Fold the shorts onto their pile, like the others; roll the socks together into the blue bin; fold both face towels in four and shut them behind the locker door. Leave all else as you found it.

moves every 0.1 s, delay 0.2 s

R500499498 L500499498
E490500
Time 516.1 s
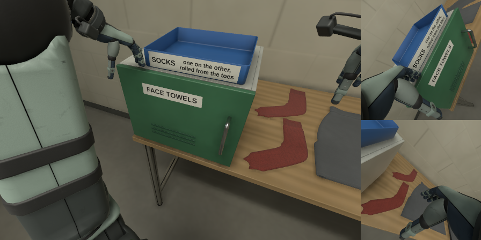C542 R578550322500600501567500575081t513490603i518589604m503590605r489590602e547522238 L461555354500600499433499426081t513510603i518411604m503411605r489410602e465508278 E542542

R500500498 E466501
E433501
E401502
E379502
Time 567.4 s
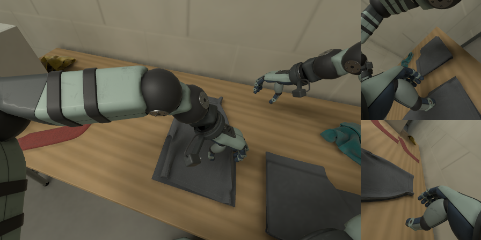C549 R569599360495600507441491581049t512508605i518570605m503570605r489571602e607549272 L524600299500600500400500498049t512492605i518430605m503430605r490429602e433542285 E488549

hold
hold
R498498499
hold
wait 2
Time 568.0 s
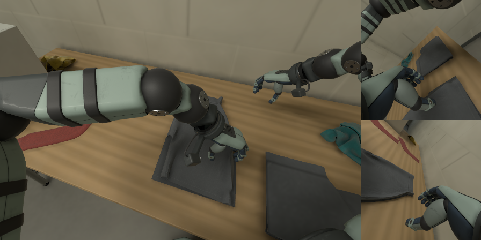C549 R568599360495600507441491581050t512508605i518570605m503571605r489571602e607549272 L524599299500600500400500498050t512492605i518430605m503429605r490429602e433542284 E488549

R500497498e499495500 L499497498
R500491498e499489500 L499492498e501496502
R499483498e499484501 L499484499e501489502
R498478499e499480502 L499478499e501482501
R499473499e498476501 L499473498e501476499
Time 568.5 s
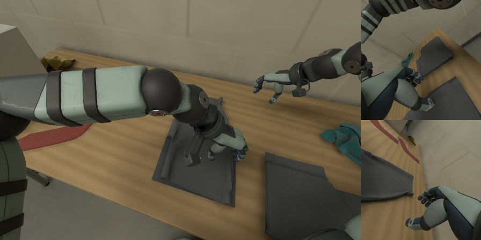C549 R568599360495600507441491581050t512508605i518570605m503571605r489571602e607548272 L524599299500600500400500498050t512492605i518430605m503429605r490429602e432542285 E488549

R499474498e498476501 L499474498e501477499
R499477498e499478501 L500478499e501479500
R499478499e499479502 L500479499e501480501
R500478499e499479502 L499479499e501480501
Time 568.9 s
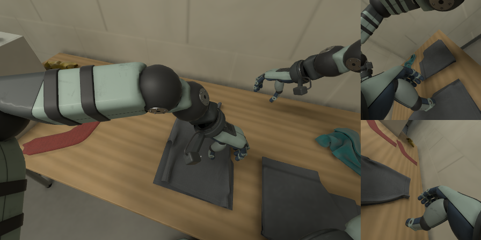C549 R568597360495600507441491581050t512508605i518570605m503571605r489571602e607547272 L524598299500600500400500498050t512492605i518430605m503429605r490429602e432542284 E488549

R500479499e499479501 L499479499e501480501
R499479498e499479501 L499479498e501480500
R499480498e499480501 L499480498e501481501
R499484498e500483502 L499485498e501483502
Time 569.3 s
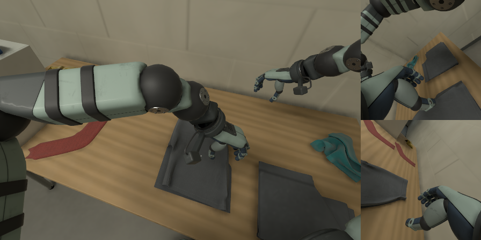C549 R568598360495600507441491581050t512508605i518570605m503571605r489571602e607547272 L524598299500600500400500498050t512492605i518430605m503429605r490429602e433542284 E488549

R499491499e501489502 L499492499e501490503
hold
hold
hold
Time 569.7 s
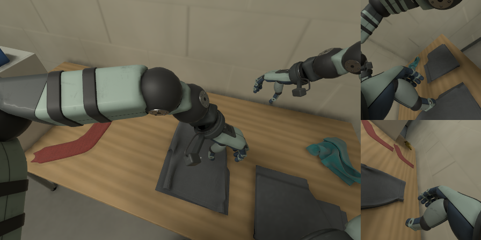C549 R568599360495600507441491581050t512508605i518570605m503571605r489571602e607548272 L524600299500600500400500498050t512492605i518430605m503429605r490429602e433543285 E488549

R499498498 L499498498
hold
B499502495
B497507484
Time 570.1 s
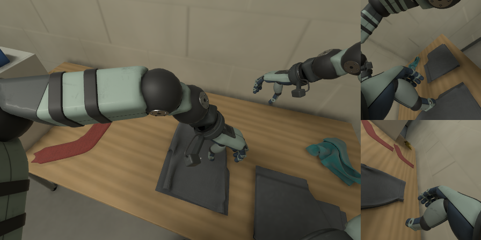C549 R568599360495600507441491581050t512508605i518570605m503571605r489571602e607548272 L524600299500600500400500498050t512492605i518430605m503429605r490429602e432543285 E488549

B495513470
B493518456
B492523445
B491527436
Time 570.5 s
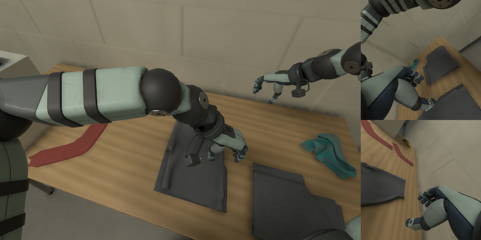C549 R568600360495600507441492581050t512508605i518570605m503571605r489571602e606548271 L523600299500600500400500498050t512492605i518430605m503429605r490429602e432543284 E488549

B490529430
B489530427
B489530428
B490529432
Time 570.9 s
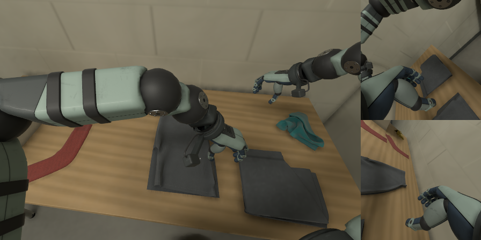C549 R568599360495600507441491581050t512508605i518570605m503571605r489571602e607548272 L523600299500600500400500498050t512492605i518430605m503429605r490429602e432543285 E488549

B491526438
B492522447
B494517458
B496511472
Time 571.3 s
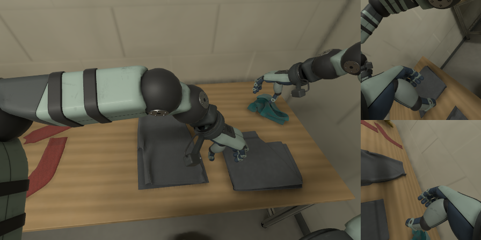C549 R568599360495600507441491581050t512508605i518570605m503571605r489571602e607548273 L524600299500600500400500498050t512492605i518430605m503429605r490429602e432543286 E488549

B498505486
hold
hold
hold
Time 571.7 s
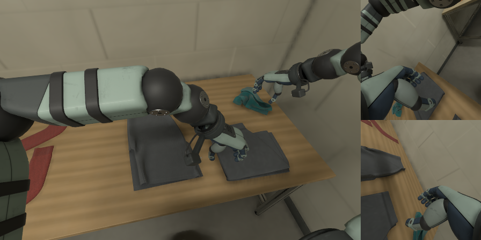C549 R569599360495600507441491581050t512508605i518570605m503571605r489571602e607548273 L524600299500600500400500498050t512492605i518430605m503429605r490429602e433543286 E488549

hold
hold
hold
hold
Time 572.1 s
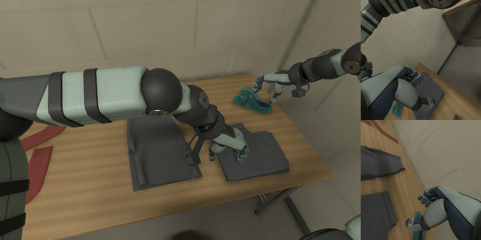C549 R568600360495600507441491581050t512508605i518570605m503571605r489571602e607548272 L524600299500600500400500498050t512492605i518430605m503429605r490429602e432543285 E488549

hold
E504500
E520500
E540500
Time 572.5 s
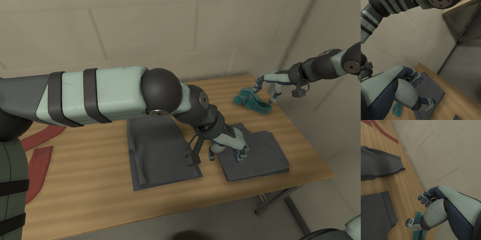C549 R568599360495600507441491581050t512508605i518570605m503571605r489571602e607548272 L524600299500600500400500498050t512492605i518430605m503429605r490429602e433543285 E488549

E549500
E538500
hold
hold
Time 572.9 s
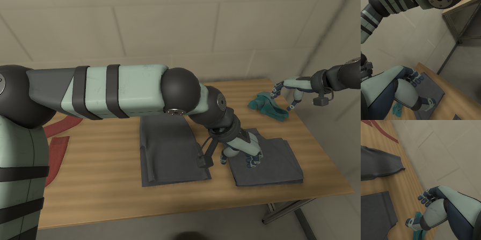C549 R585599350496600508452491587050t512508605i518570605m503571605r489571602e612548257 L533600295500600500401500511050t512492605i518430605m503429605r490429602e440543292 E496549

hold
hold
hold
hold
R495501499 L495501502500497500500
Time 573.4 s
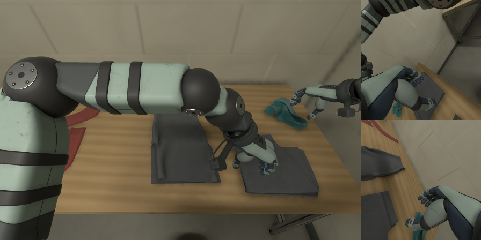C549 R594599343497600508459491591050t512508605i518570605m503571605r489571602e614548249 L537600292500600500402500518050t512492605i518430605m503429605r490429602e445543296 E500549

R491503500500501500500i500501500r500501500 L490503506500494500500i500499500r500499500
R486505501500502500500 L484506510500492500500
R483506502500503499500t500499500m500501500 L480508514500489500500t500501500m500499500
R480508502499503499500 L477509517500487500500
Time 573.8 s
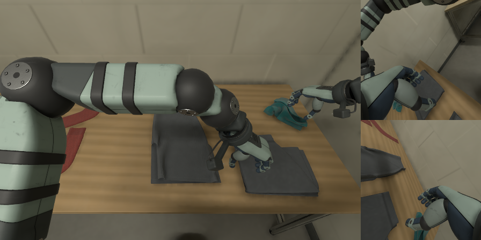C549 R591601343497600508460491591050t512508605i518570605m503571605r489571602e613548249 L535601294500600500401500512050t512492605i518429605m503429605r490429602e443543297 E500549

R479510503499503500500i500501500r500501500 L476510518500485499500i500499500r500499500
R479511503500503500500 L476510519500485500500
R478510503500503500500t500499500m500501500 L475511519500485500500t500501500m500499500
R478510502499503500500 L475511519501485500500
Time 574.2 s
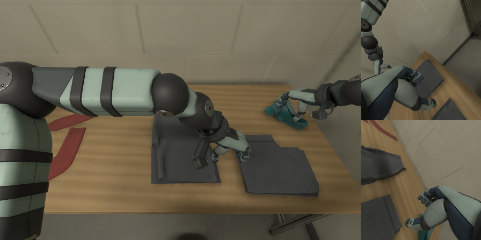C549 R583605345498600507464493593051t512507605i518571605m503571605r489572602e612547252 L526605302500600500400500492051t512492605i518429605m503429605r490428602e435545297 E500549

R478510502499503500500i500501500r500501500 L475510519501485500500i500499500r500499500e482509500
R478510503500503500500 L475510519500485500500
R479510503500503500500t500499500m500501500 L475510519500484500500t500501500m500499500
R479510503499503500500 L476510519500485500500
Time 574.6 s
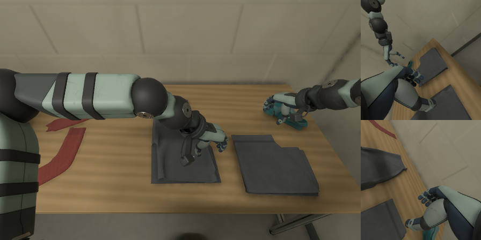C549 R573610347498600506469494595053t512507605i518572605m503572605r489573602e609545259 L514611312500600500406500467053t512493605i518428605m503428605r490427602e424549297 E500549

R479510503499503499500i500501500r500501500 L476510519500485500500t500501500
R478510503500503499500 L475511519500485500500
R478510503500503500500t500499500m500501500 L475511519500485500500t500501500i500499500m500499500r500499500
R478510503499503500500 L475510519501485500500
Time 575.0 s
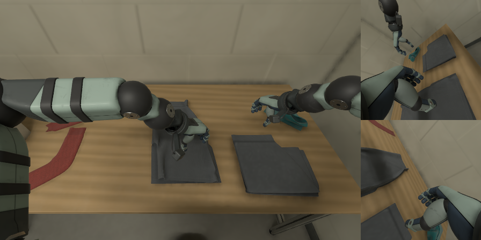C549 R565615348499600505472495596054t512506605i518573605m503573605r489573602e605543264 L505615320500600500414500448054t512494605i518428605m503427605r490427602e419550296 E500549

R478510503499503500500i500501500r500501500 L476510519501485500500t500501500i500499500e489509499
R479510503500503500500 L475510519500485500500e490510499
R479510503500503500500t500499500m500501500 L475510519500484500500t500501500i500499500m500499500r500499500e491509499
R479510502499503499500 L476510519500484500500
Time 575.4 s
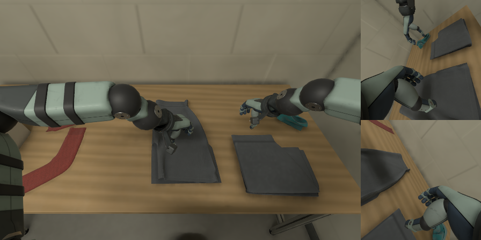C549 R556620350499600503477496597055t512505605i518573605m503573605r489574602e599542271 L495620328500600500428500430055t512494605i518427605m503427605r489426602e414553295 E500549

R479510503499503499500t500499500 L476510519500485500500t500501500
R478510503500503500500 L475511519501485500500
R478510503500503500500t500499500i500501500m500501500r500501500 L475511519501485500500t500501500i500499500m500499500r500499500
R479510503500503500500e482506518 L476510519500485500500
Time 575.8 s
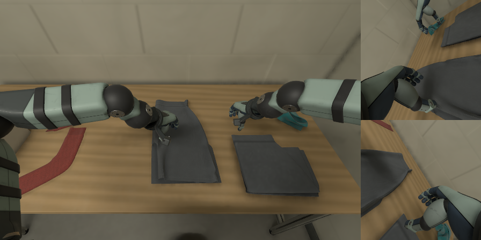C549 R547624352500600502481498598057t512505605i518574605m503574605r489574602e592541279 L484625337500600500446500416057t512495605i518426605m503426605r489426602e410556294 E500549

R479510503499503500500t500499500e481507517 L476509519500485500500t500501500
R480511503499504500500 L476511519500485500500
R479511502500503500500i500501500r500501500 L477511519501485500500r500499500
R481509502500503500500 L478509517501486500500
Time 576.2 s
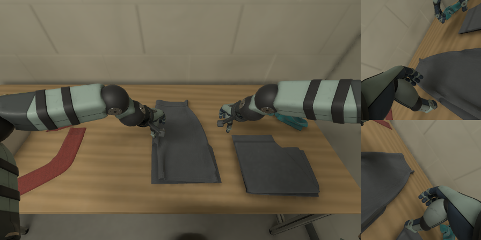C549 R538629354500600501486499599058t512504605i518575605m503575605r489575602e584543286 L474629346500600500467500406058t512496605i518425605m503425605r489425602e408559294 E500549

R483508502 L481508515500488500500
R487506502500502500500 L485506511500490500500
R491504501 L490504507500493500500
R496502499500501499500 L495501503
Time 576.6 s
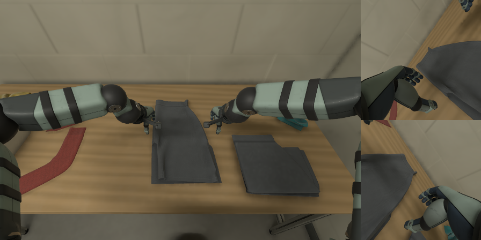C549 R530633355500600501490499599059t512504605i518575605m503575605r489576602e576545291 L465634354500600500487500401058t512496605i518425605m503425605r489424602e408561294 E500549

R499500499 L499500500501499500500
R500499499500500500500 L500499499
hold
hold
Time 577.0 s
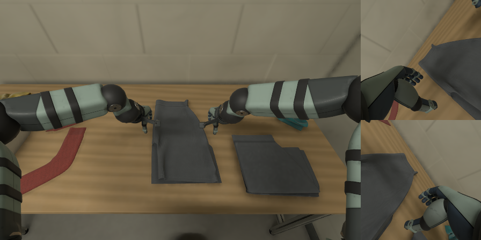C549 R528635356501600500492500600059t512504605i518575605m503575605r489576602e572545293 L463635355501600500491500400058t512496605i518425605m503425605r489424602e409562294 E500549

hold
R501499499 L501499499
R502500499
R502500499 L501499499
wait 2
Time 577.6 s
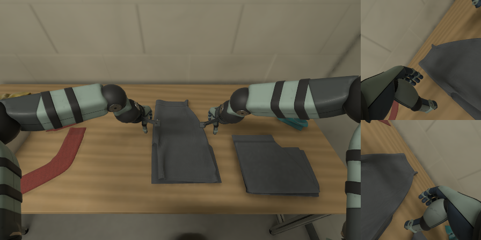C549 R529635356500600500491500600059t512504605i518575605m503575605r489576602e573545293 L463635355501600501491501400058t512496605i518425605m503425605r489424602e409562295 E500549

hold
R498506501 L503506501
R495514504 L507514504500499500500
R492523506500501500500 L510522507e514518511
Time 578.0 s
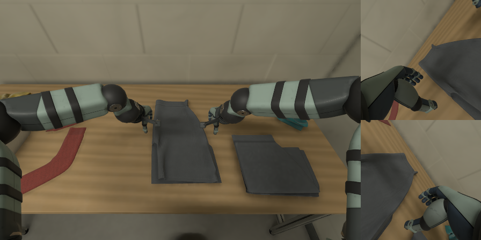C549 R529635356500600500491500600059t512504605i518575605m503575605r489576602e573545293 L463635356501600501491501400058t512496605i518425605m503425605r489424602e409562295 E500549

R491528508 L512528509500499500500
R490532509500501500500 L512532509500499500500
R491532508500502500500 L511532507500499500500
R493530505 L509530505
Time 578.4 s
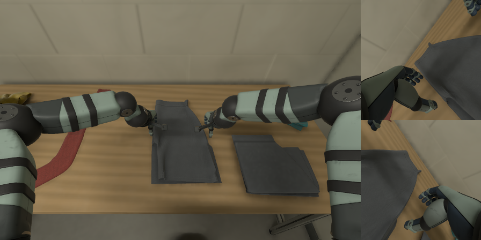C549 R525646359500600500492500600059t512504605i518575605m503575605r489576602e568552297 L468646359500600500493500400058t512496605i518425605m503425605r489424602e414568298 E500549

R495528503501501500500 L506528503501499500500
R498526501e495525506 L503526501
R500524499 L501524500500499500500
R500521499 L501521499
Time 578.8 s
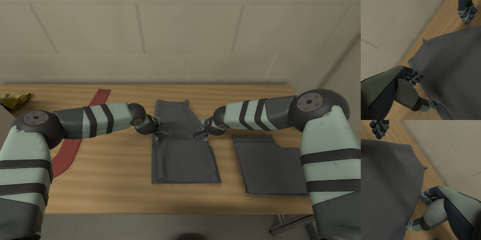C549 R522659362500600500494500600059t512504605i518575605m503575605r489576602e562562301 L471659362500600500494500400058t512496605i518425605m503425605r489424602e420575301 E500549

R500517499 L501518499
R500514498 L500514499
R500511498 L500510499
R500507499 L499507498
